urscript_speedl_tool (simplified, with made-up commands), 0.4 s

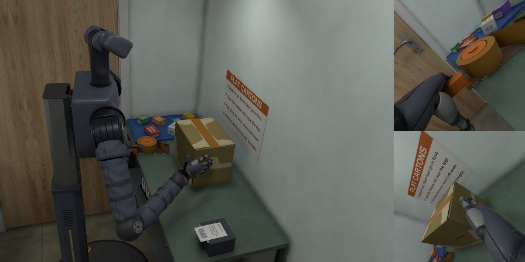R 46 953 1411, -25 2 97, 94 25 24, 30, tips 56 104 74, 26 143 97, 5 153 102, -18 145 97, -40 124 84. L -291 1168 1701, 0 96 27, 6 27 -96, 96, tips 15 13 123, 21 -106 124, 4 -107 125, -13 -108 121, -28 -105 102. Base. Camera 1153, 4 50 87, 100 -8 0

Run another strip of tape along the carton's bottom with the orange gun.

right: speedl(in_tool([0.000, 0.000, 0.000, 0.00, 0.00, 0.00]), a=5)
right: rq_move(177)
right: set_thumb([0.000, 0.000, 0.000])
right: set_index([0.000, 0.000, 0.000])
right: set_middle([0.000, 0.000, 0.000])
right: set_ring([0.000, 0.000, 0.000])
right: set_little([0.000, 0.000, 0.000])
left: speedl(in_tool([0.001, 0.013, -0.116, -0.08, 0.01, 0.02]), a=5)
left: rq_move(0)
left: set_thumb([0.000, 0.000, 0.000])
left: set_index([0.000, 0.000, 0.000])
left: set_middle([0.000, 0.000, 0.000])
left: set_ring([0.000, 0.000, 0.000])
left: set_little([0.000, 0.000, 0.000])
set_base([0.000, 0.000, 0.000])
